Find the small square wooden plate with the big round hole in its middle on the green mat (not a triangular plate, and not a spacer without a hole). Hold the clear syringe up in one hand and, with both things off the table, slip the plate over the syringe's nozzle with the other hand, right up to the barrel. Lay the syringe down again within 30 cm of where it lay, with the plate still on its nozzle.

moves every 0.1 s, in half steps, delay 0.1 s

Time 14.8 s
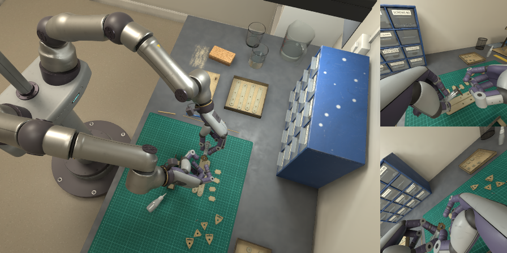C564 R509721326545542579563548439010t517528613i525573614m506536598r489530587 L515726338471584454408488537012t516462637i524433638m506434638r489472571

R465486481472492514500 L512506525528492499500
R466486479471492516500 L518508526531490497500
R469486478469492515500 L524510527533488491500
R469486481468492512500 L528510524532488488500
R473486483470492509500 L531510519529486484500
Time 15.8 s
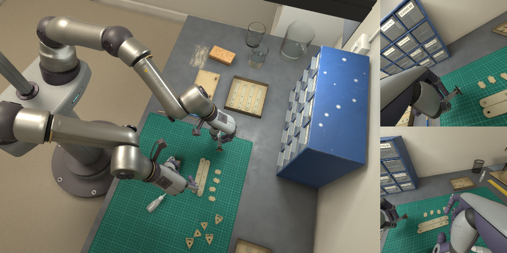C564 R493716315524582552565526429020t517522616i526581614m505536598r489531588 L528732350495600496400495509012t516462637i524433638m506434638r489472571

R500502500500500500500 L511552497503500495500
L505538498
L501524498
R500500500 L500518500
L500512500
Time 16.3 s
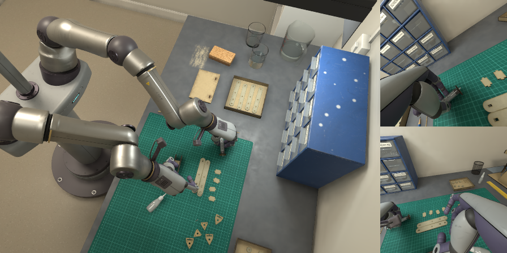C564 R493716315524583551565525429020t517522616i526581614m505536598r489531588 L531743350500600500400500507012t516462637i524433638m505434638r489472571

hold
hold
hold
Lt500495499i500502499m500503499
Lt501500500i500499500m500499500
Lt500501500
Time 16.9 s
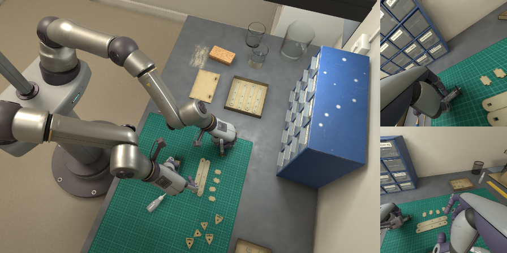C564 R493716315524583551565525429020t517522616i526581614m506536598r489531588 L531745350500600500400500507012t516462637i524433638m505434638r489472571

Lt500501500i500498500m500498500
Lt500502500i500498500m500498500
Lt500503500i500497500m500497500
Li500499500r500500505
Li500501500r500499510
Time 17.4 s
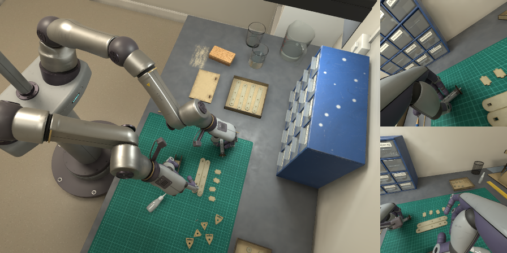C564 R493716315524583551565525429020t517522616i526581614m506536598r489531588 L531745350500600500400500507018t517465637i524430638m505431638r489472571

L500492500t500505499i500497500m500496499r500499512
L500474500t500510499i501491500m500491499r500498510
L494452503t500512500i501488501m500488500r500498508
L484432509i501492500
L471426516m500496500r500499503
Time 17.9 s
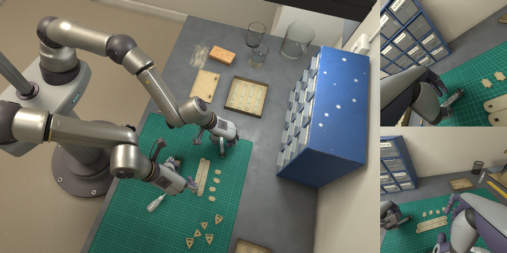C564 R493716315524583551565525429020t517522616i526581614m506536598r489531588 L531739350501600500400501507036t516475637i525422638m506422638r489470585

L461428522
L462440523
L473458517
L484476509
hold
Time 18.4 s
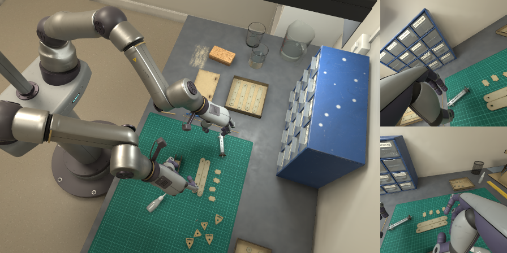C564 R493716315524583551565525429020t517522616i526581614m506536598r489531588 L522723355501600500400501507045t516479637i525418638m505418638r489469588

hold
hold
L500500500
hold
hold
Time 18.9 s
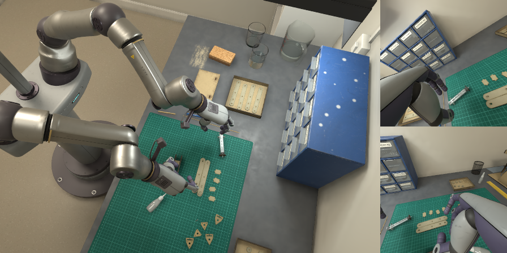C564 R493716315524583551565525429020t517522616i526581614m505536598r489531588 L521721355500600500400500507045t516479637i525418638m505418638r489469588

hold
hold
hold
hold
hold
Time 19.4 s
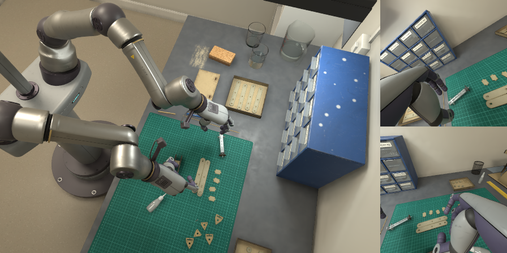C564 R493716315524583551565525429020t517522616i526581614m506536598r489531588 L521721355500600500400500507045t516479637i525418638m505418638r489469588

done
